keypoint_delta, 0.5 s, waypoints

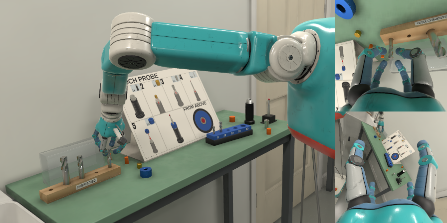R 675 183 1310, -98 17 -6, -4 14 99, 126, tips 0 -73 123, 72 0 123, 0 72 123, -72 0 123. L -203 400 1104, -21 90 39, -31 31 -90, 31, tips 0 22 123, 22 0 123, 0 -22 123, -22 0 123. Base. Camera 493, -1 26 97, 100 6 0

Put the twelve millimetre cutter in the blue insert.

R500500500 L497518504505496513496505487t500493500i489500500m500509500r510500500 B500500500
